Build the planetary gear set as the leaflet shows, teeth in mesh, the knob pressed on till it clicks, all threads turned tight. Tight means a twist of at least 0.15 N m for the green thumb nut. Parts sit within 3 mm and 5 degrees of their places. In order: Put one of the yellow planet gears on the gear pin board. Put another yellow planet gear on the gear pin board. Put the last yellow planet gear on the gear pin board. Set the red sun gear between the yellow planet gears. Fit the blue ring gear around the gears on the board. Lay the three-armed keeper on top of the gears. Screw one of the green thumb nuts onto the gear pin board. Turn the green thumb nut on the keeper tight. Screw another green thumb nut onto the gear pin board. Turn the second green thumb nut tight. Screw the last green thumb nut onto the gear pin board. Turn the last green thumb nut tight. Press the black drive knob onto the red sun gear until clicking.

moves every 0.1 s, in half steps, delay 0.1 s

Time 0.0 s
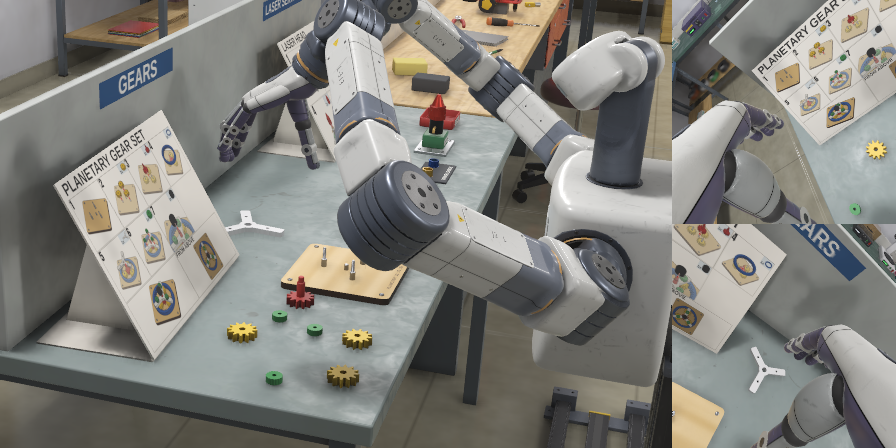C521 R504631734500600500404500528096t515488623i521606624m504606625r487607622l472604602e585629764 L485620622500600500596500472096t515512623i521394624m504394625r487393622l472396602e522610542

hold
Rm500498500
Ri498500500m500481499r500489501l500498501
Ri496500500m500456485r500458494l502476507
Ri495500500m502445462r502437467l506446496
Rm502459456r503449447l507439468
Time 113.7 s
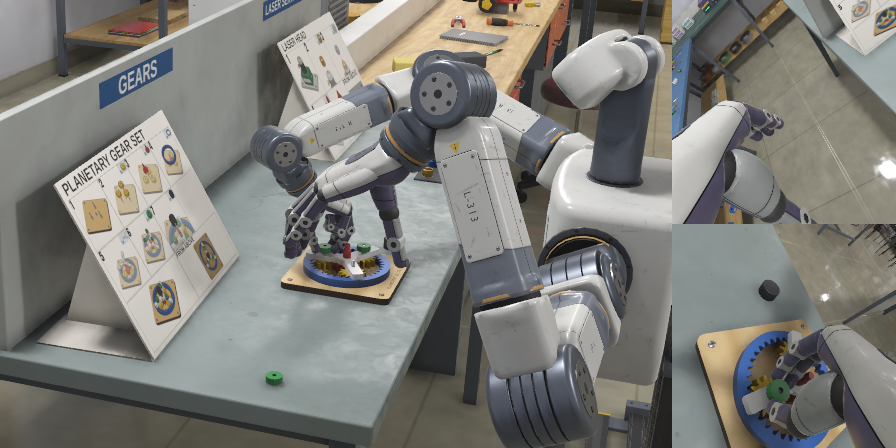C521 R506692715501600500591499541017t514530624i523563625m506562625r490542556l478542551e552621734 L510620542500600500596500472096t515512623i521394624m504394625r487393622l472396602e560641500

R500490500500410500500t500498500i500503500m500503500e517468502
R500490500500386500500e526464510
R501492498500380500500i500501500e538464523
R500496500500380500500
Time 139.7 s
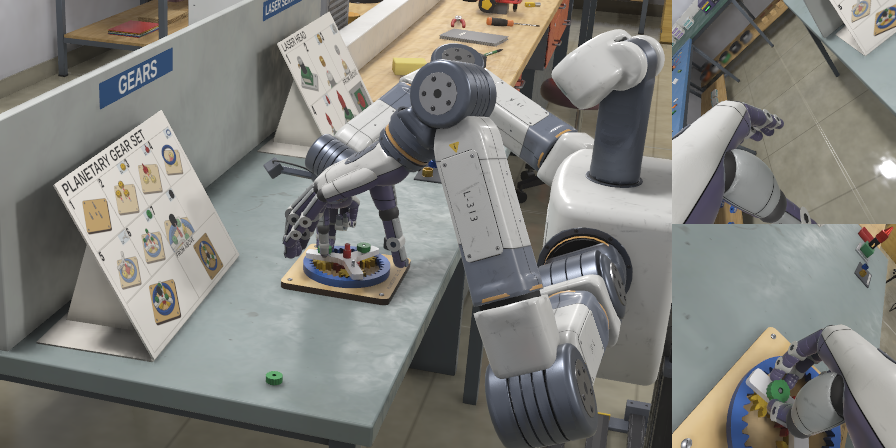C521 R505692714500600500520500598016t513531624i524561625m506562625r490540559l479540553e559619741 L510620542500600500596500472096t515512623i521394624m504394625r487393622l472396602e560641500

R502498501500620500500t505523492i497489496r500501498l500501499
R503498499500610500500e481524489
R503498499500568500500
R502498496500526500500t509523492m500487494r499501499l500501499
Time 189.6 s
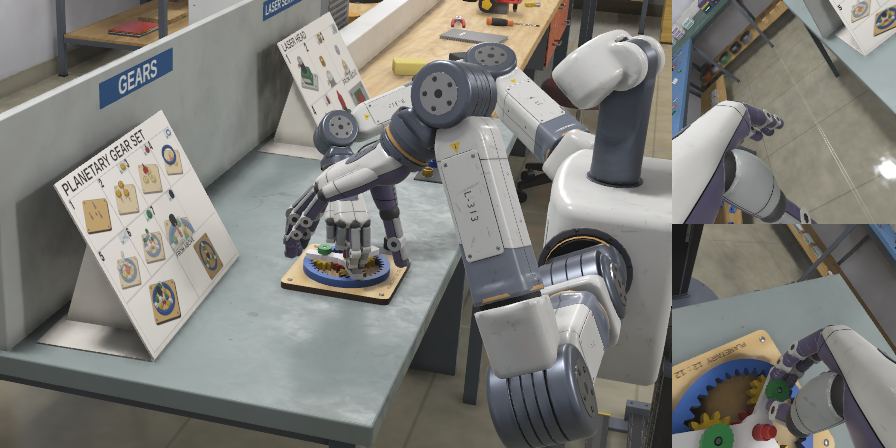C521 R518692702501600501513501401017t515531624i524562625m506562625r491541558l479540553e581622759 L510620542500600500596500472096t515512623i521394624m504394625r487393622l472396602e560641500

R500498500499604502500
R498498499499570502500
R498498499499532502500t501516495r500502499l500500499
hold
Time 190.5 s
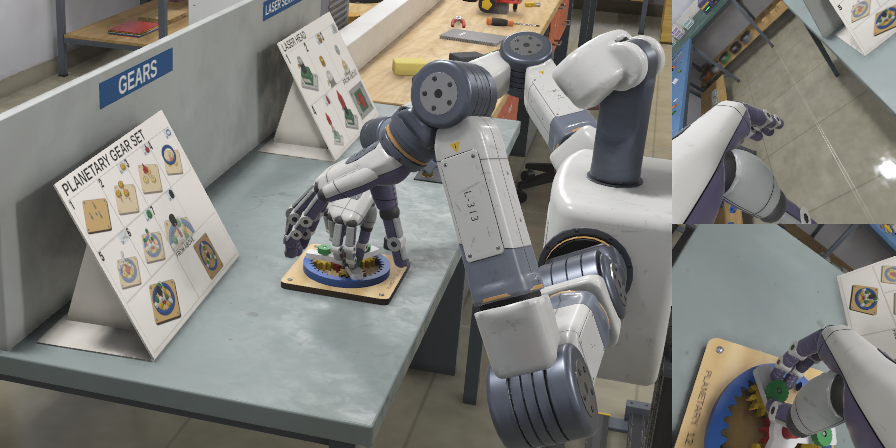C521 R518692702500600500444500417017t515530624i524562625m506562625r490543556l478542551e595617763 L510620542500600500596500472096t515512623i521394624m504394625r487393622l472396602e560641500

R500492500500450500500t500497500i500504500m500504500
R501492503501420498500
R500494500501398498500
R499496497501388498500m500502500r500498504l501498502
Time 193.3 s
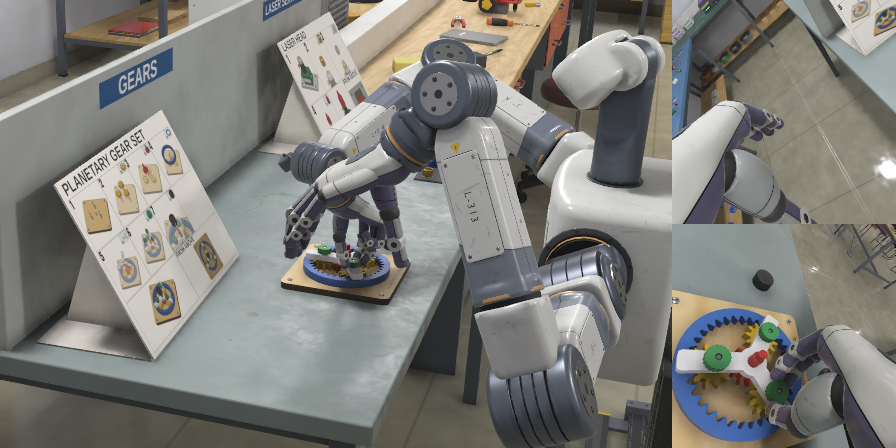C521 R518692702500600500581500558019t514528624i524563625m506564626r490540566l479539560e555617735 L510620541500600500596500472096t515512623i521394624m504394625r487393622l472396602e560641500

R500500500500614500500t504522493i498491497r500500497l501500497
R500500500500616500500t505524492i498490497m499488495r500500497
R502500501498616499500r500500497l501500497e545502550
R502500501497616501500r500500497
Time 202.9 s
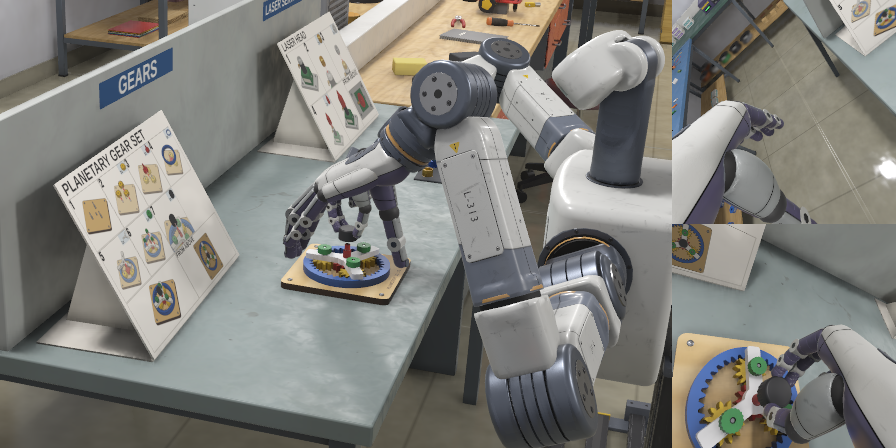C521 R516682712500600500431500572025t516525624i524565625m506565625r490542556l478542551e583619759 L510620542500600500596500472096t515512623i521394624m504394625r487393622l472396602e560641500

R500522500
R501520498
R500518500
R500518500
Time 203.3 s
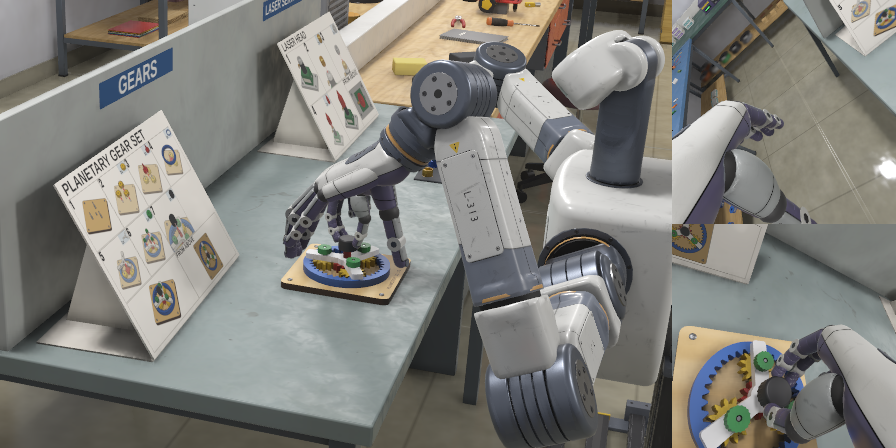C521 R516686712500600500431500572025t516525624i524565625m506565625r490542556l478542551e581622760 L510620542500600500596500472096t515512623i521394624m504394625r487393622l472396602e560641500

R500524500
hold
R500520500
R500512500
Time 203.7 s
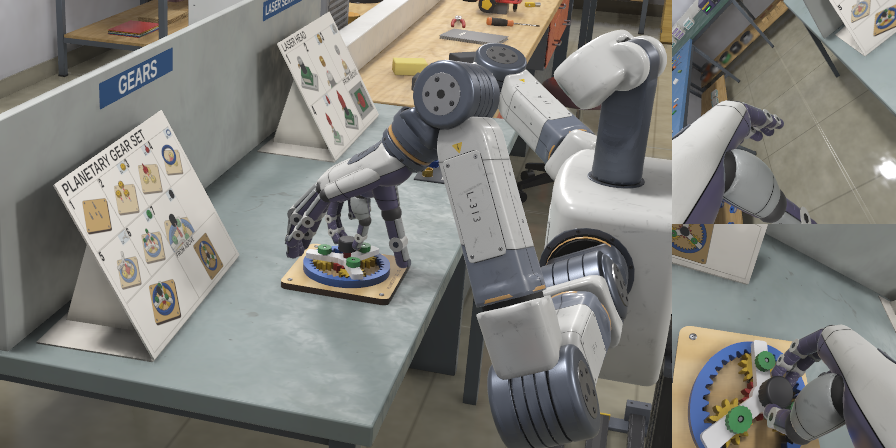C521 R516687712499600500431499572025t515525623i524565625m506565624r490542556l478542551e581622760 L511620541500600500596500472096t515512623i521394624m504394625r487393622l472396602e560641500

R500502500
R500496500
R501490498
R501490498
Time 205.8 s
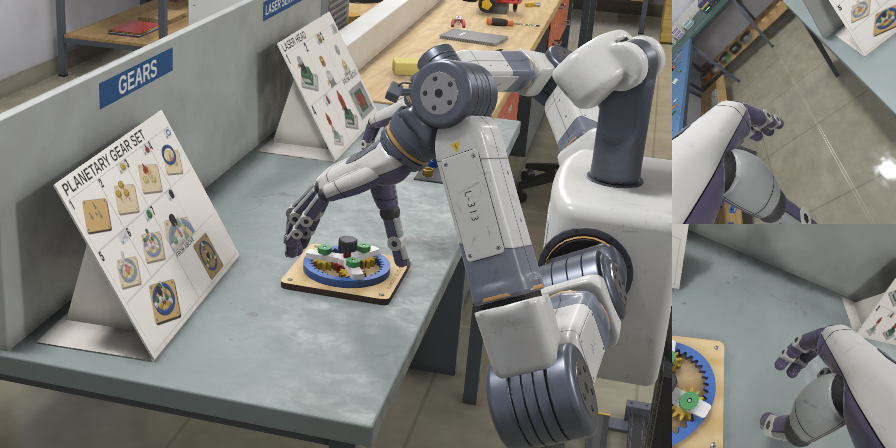C521 R532659736500600500431500572046t515516625i524577625m506578625r490540566l478539559e612624769 L511620542500600500596500472096t515512623i521394624m504394625r487393622l472396602e560641500

R505500509
hold
hold
hold
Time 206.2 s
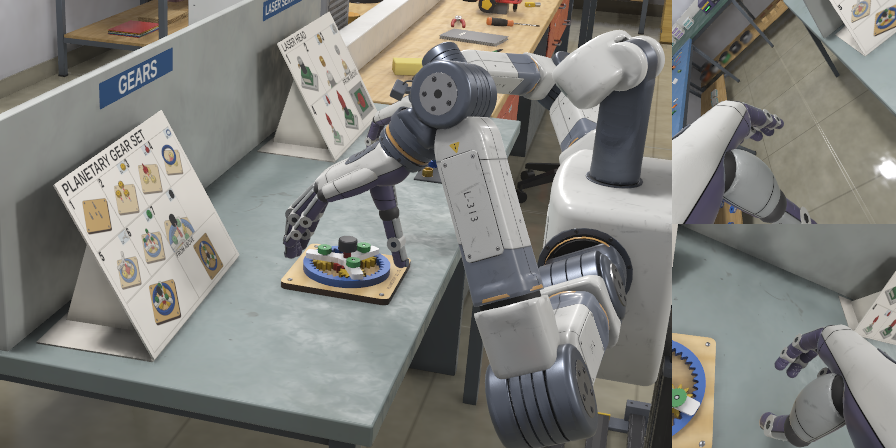C521 R534659738500600500431500572046t515516625i524577625m506578625r490540566l478539559e616627770 L510620542500600500596500472096t515512623i521394624m504394625r487393622l472396602e560641500

hold
hold
hold
hold
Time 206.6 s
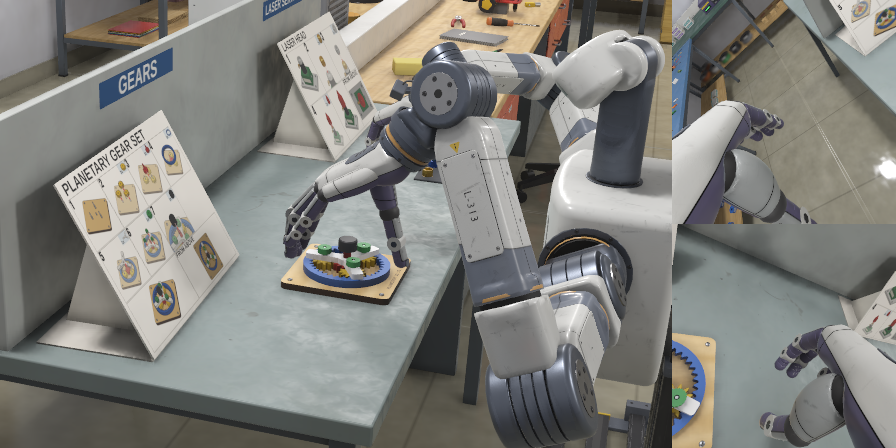C521 R534659738500600500431500572046t515516625i524577625m506578625r490540566l478539559e616627770 L510620542500600500596500472096t515512623i521394624m504394625r487393622l472396602e560641500

hold
hold
hold
hold
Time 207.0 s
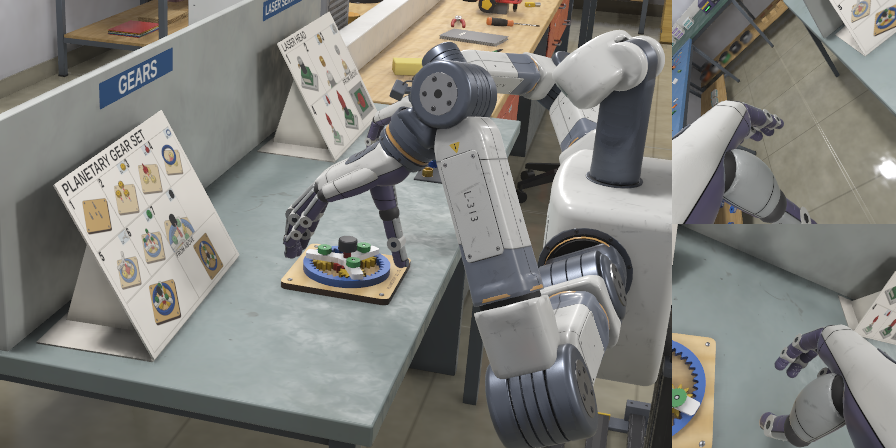C521 R534659738500600500431500572046t515516625i524577625m506578625r490540566l478539559e616627770 L510620542500600500596500472096t515512623i521394624m504394625r487393622l472396602e560641500

done
